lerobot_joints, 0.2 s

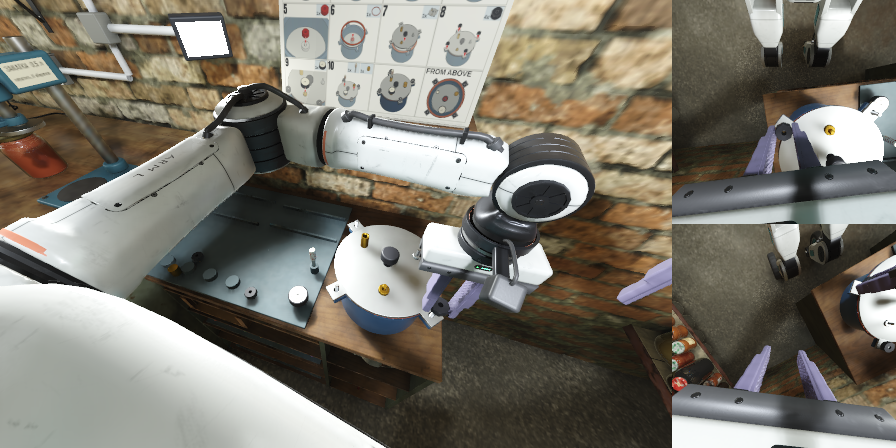R joints 113 60 -95 107 -75 100 -101, 421 -291 287, 0 0 -100, 51 86 0, 50. L joints 93 4 -88 97 94 -92 101, 368 -57 195, 0 -1 -100, -15 99 -1, 30. Torso joints 317. Base. Head 25 46. Camera 143 34 567, 63 29 -72, 42 -91 0
{"right_j1.pos": 112.9, "right_j2.pos": 59.6, "right_j3.pos": -95.5, "right_j4.pos": 107.2, "right_j5.pos": -74.8, "right_j6.pos": 100.2, "right_j7.pos": -101.0, "right_grip.pos": 39, "left_j1.pos": 93.5, "left_j2.pos": 4.4, "left_j3.pos": -87.7, "left_j4.pos": 96.7, "left_j5.pos": 93.5, "left_j6.pos": -91.7, "left_j7.pos": 101.3, "left_grip.pos": 23, "t1.pos": 317.1, "forward.pos": 0.0, "left.pos": 0.0, "turn_left.pos": 0.0, "pan.pos": 25.0, "tilt.pos": 46.1}

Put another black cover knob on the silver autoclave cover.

{"right_j1.pos": 112.9, "right_j2.pos": 59.6, "right_j3.pos": -95.5, "right_j4.pos": 107.2, "right_j5.pos": -74.8, "right_j6.pos": 100.2, "right_j7.pos": -101.0, "right_grip.pos": 39, "left_j1.pos": 93.4, "left_j2.pos": 4.4, "left_j3.pos": -87.8, "left_j4.pos": 96.6, "left_j5.pos": 93.4, "left_j6.pos": -91.6, "left_j7.pos": 101.2, "left_grip.pos": 12, "t1.pos": 317.0, "forward.pos": -0.1, "left.pos": 0.0, "turn_left.pos": 0.0, "pan.pos": 25.0, "tilt.pos": 46.1}
